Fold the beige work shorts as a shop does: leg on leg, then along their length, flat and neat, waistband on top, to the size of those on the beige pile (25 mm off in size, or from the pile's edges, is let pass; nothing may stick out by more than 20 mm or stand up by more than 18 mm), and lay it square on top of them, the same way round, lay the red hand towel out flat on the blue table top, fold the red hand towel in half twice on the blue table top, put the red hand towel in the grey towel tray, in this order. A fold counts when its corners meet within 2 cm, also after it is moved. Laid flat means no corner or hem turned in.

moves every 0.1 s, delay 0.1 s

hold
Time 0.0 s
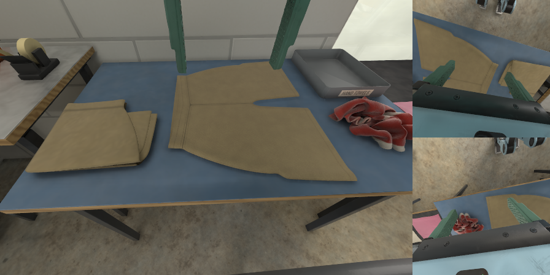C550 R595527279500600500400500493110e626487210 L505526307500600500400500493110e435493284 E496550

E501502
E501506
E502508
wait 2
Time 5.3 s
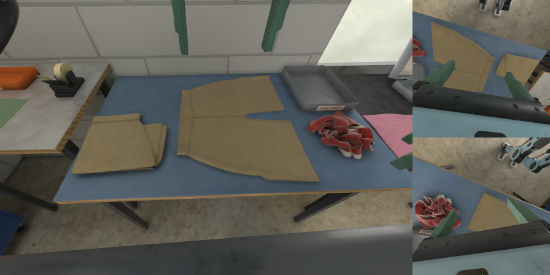C551 R605581306483599499428487431110e644536237 L505528318500600500400500494110e439507297 E496552

R481531514502478498500e498519523
R481529513503478498500e497517524
R481526513503479497500e496512523
R481523512503480496500e495508523
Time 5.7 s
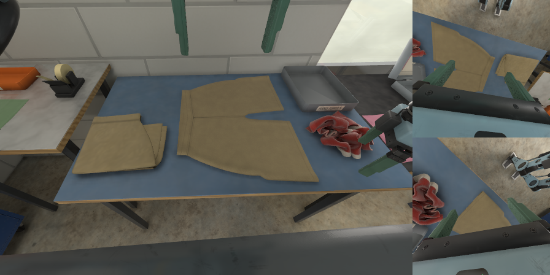C551 R598592312486599498450491414110e643543245 L505528319500600500400500494110e439507297 E496552

R482520511503480496500e494506522
R484518509502481496500e494505520
R486516508502482496500e493502520
R488513508502484496500e494501517
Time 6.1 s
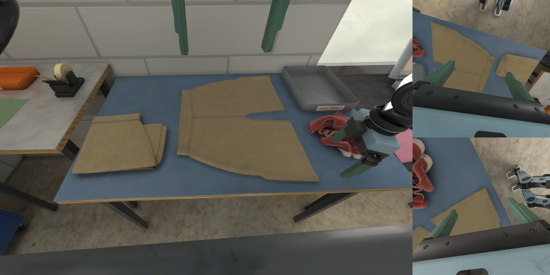C551 R590601316493600498480497402110e640545256 L505528318500600500400500494110e439507297 E496552

R490511506501486496500e494499516
R491509505501488497500
R493507504501490497500
R495505503501493498500
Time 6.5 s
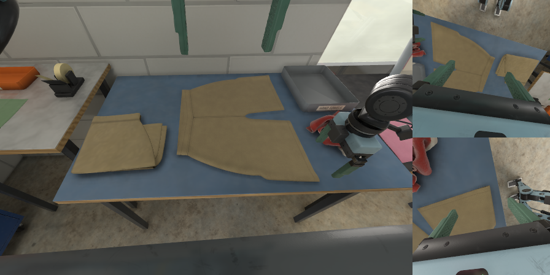C551 R587605319498600499497499400110e638545261 L505528318500600500400500494110e440507297 E496552

R497503502501495498500
hold
R499500500e499496502
hold
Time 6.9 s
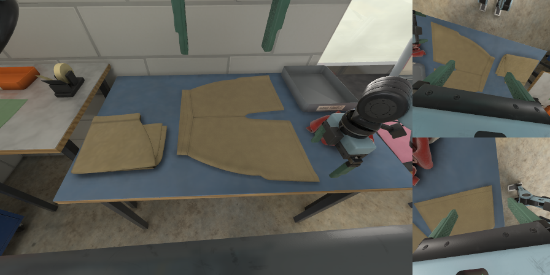C551 R586606319500600500503500400110e637546263 L505528318500600500400500494110e440507297 E496552

hold
hold
R500501500500500500497 L498506502500504500497e495500500
R500501500500500500494 L495513504500507500494e490499500
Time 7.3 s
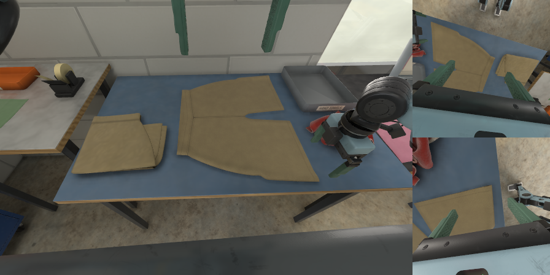C551 R585606319500600500503500400110e637545263 L505528318500600500400500494110e439507297 E496552

R500502500 L493518506500509500500e487499500
R500502500500500500496 L492521507500511500496e486500500
R501502500 L491524508500513500500e485500500
R500502500500500500495 L491526508500514500495e485499499
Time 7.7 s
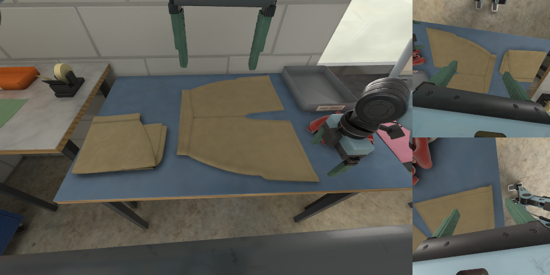C551 R585607319500600500503500400100e637545263 L502536321499600500400499509100e434507297 E496552

R500502500 L490527509500515500500e486506502
R500504500500500500494 L489530510500516500494e487514505
R500503501 L489531511500517500500
R500503500500500500494 L488533511500517500494
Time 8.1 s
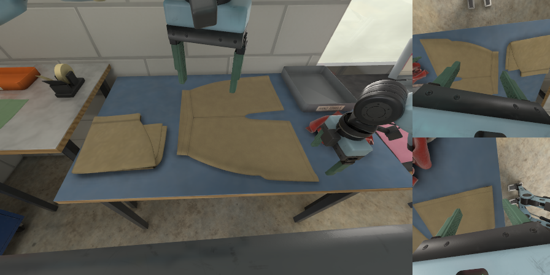C551 R585609320500600500503500400089e637546263 L497551326499600500406499535089e427512298 E496552

R500503500 L488534511500518499500
R500503499500500500495 L487535511500519500495
R500503500 L487536511500519500500
R500503500500500500494 L488535512500519500494
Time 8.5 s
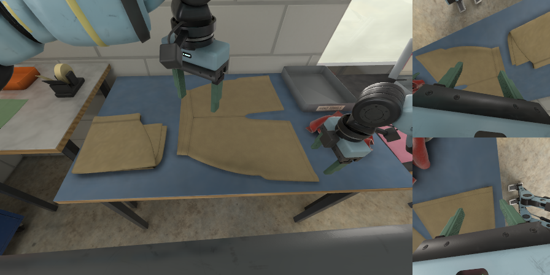C551 R585610319500600500503500400078e637546263 L492564330500600500418500557078e423520300 E496552

R500503500 L488535512500519500500e490519502
R500503500500500500494 L487536512500520500494e490518501
R500503500 L487536511501519500500e491518501
R500503500500500500494 L487535511501519500494
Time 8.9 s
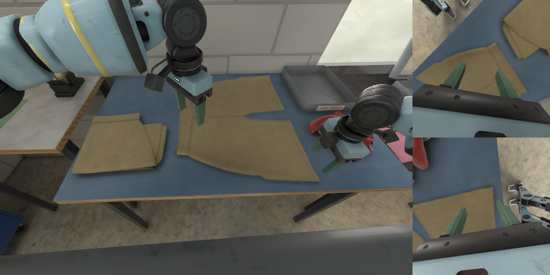C551 R586611319500600500503500400066e637546263 L486581335500600500440500580066e417530301 E496552

R500504500 L487535511500519500500
R500503500500500500495 L488534511500518500495
R500503500 L489532510500517500500
R500503500500500500496 L490530510500516500496
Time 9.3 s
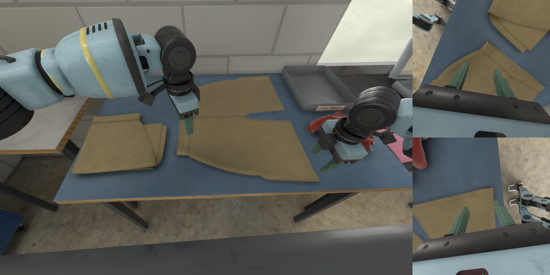C551 R586612319500600500503500400055e637547263 L481594339500600500461500592055e415537301 E496552

L490528509500515500500
R500502500500500500497 L490527509501515500497
R500502500 L491525508501513500500e497509499
R500502500500500500497 L492522507500512500497
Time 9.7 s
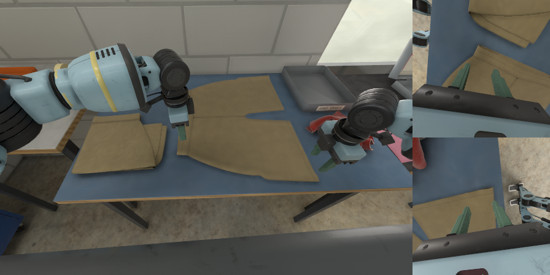C551 R586613319500600500503500400048e637547264 L477607343500600500485500599048e413545301 E496552

R500502500 L493519506500510500500
L494516505500508500500
R500501500 L497509504500505500500
L499503501
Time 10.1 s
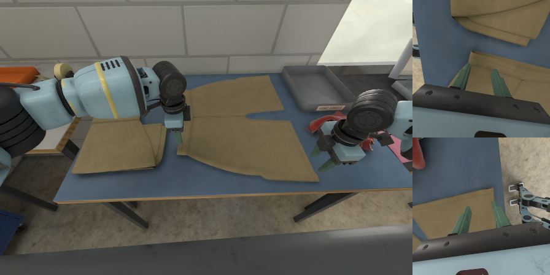C551 R585614319500600500503500400045e637547264 L474614345500600500496500600045e413547300 E496552

hold
hold
R500506499 L500505500
R500512499 L501511500
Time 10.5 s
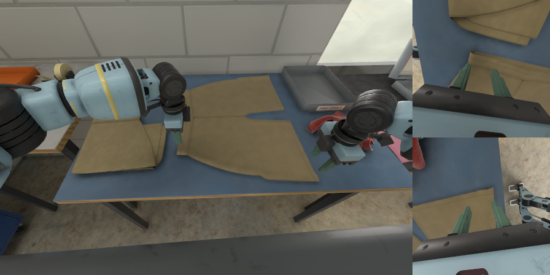C551 R586615319500600500503500400045e637547264 L474614346500600500497500600045e413548300 E496552

R500517499 L501517499
R500519499 L501519499
R500521498 L501521499
R500520499 L502519499501500500500
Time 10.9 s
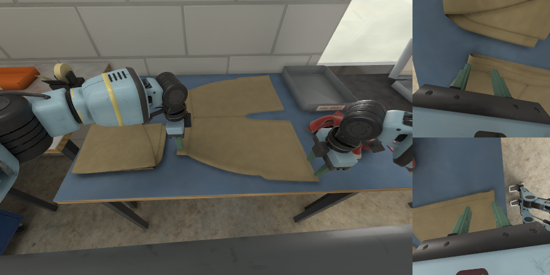C551 R585623319500600500503500400045e636550264 L475622345500600500497500600045e414553300 E496552

R500518499 L502517499
R500514499500499501500 L501513500
R500508499 L500508500
R500503500500500500500
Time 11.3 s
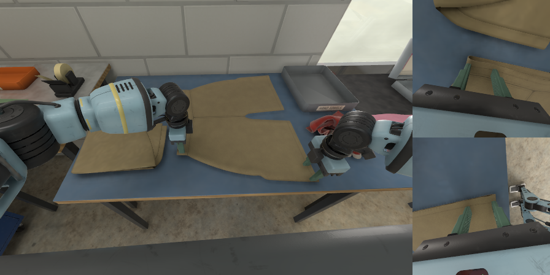C551 R586628319499600500503500400045e636552265 L475628345500600500497500600045e415556300 E496552

R500500500
hold
hold
R500501500 L500501500
R500503500 L500503500
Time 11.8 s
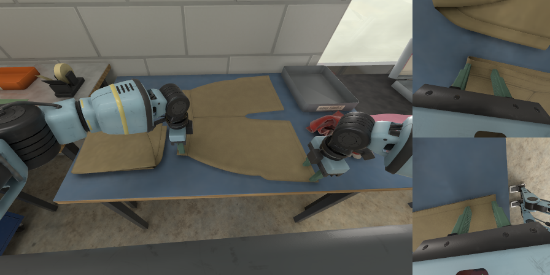C551 R586629319500600500503500400045e636552265 L475628345500600500497500600045e415556300 E496552

R500504500 L500504500
R500503500 L500504500
R500503500 L500503500
L500503500
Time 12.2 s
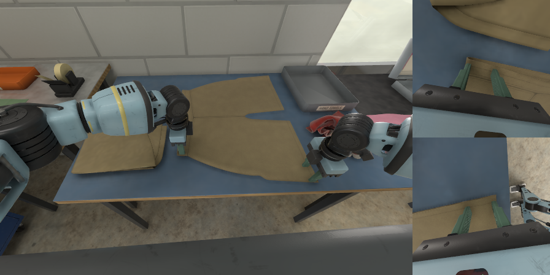C551 R586630319500600500503500400045e636552265 L475630345500600500497500600045e415557300 E496552

L500504500
R500503500 L500504500
hold
hold
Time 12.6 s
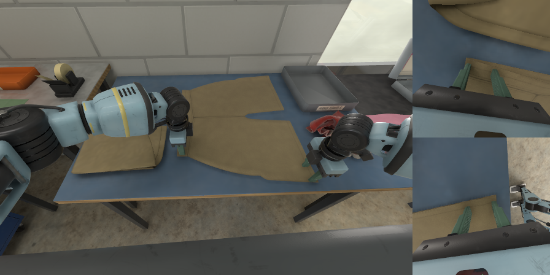C551 R586630319500600500503500400045e636552265 L475631345500600501497499600045e416558300 E496552

L500502500
hold
L500503500
hold
L500503500
hold
R500503500500500500493 L500503500500500500493
L500504500
hold
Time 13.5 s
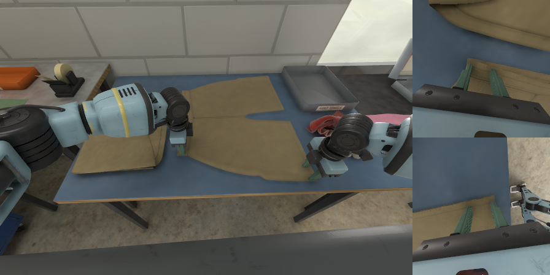C551 R585630319500600501503501400038e636552265 L475631345500600501497499600039e416558300 E496552

L500503500
R500502500499500500495 L500503500500499500495
hold
R501503500
R501503499
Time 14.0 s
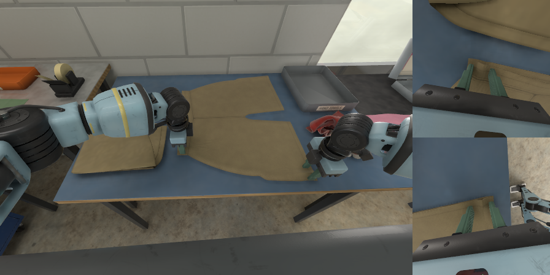C551 R585630319500600500503500400034e636552265 L475631345500600501496499600034e416558300 E496552

R501503499500500500494 L499504500499500500493
hold
hold
L499503500500500500500
R501503500499500500493 L499503500500500500494
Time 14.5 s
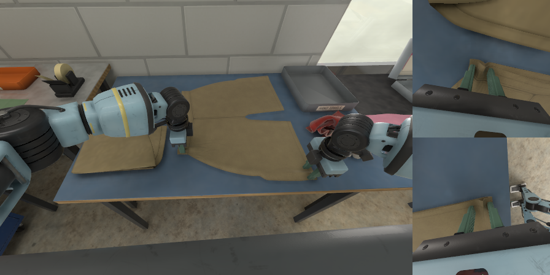C551 R585630319499600501503501400028e636552265 L475631345500600500497500600028e416558300 E496552

L500504500
hold
hold
R501503500500500499494 L499503500500500500494
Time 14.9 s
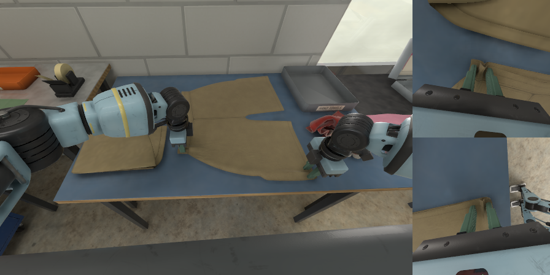C551 R585630319499600500503500400022e636552265 L475631345500600501497499600022e416558300 E496552

hold
L499504500
hold
R501503500500500500493 L499504500499500501493
hold
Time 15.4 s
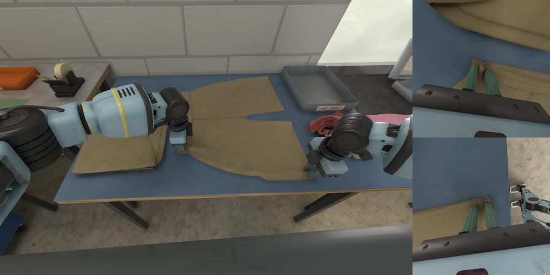C551 R585630319500600500503500400011e636552265 L475631345501600501497499600012e415558300 E496552

hold
hold
R501503500499500500497 L499503499500500500496
R501503500499500500497 L499504499500500500504
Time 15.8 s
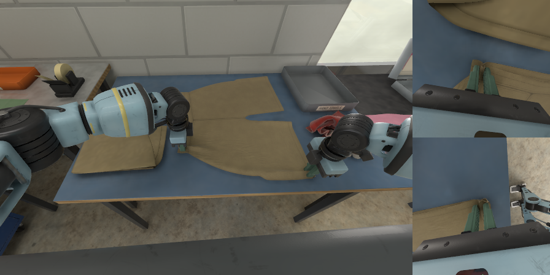C551 R585630319499600500503500400007e636552265 L475631345500600501497499600010e415558300 E496552

hold
hold
L499503500499500501490
hold
L499504500
